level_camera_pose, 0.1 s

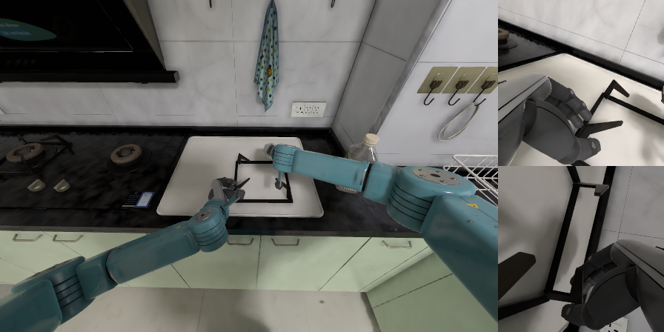R 125 457 546, 54 65 54, -71 0 71, 25, tips 15 27 125, 24 67 125, 6 67 126. L -39 457 383, 58 57 58, 70 0 -71, 25, tips 15 -27 124, 24 -67 125, 6 -67 125. Base. Head 0 43. Camera 517, 0 68 73, 100 0 0
R531614386554565554429500571025t500500500i500500500m500500500 L490614346558557558570500429025t500500500i500500500m500500500 B500500500 E500500

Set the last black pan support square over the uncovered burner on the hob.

R531614386554565554429500571024t500502500i500499500m500498500 L490614346558557558571500429025t500499500i500501500m500501500
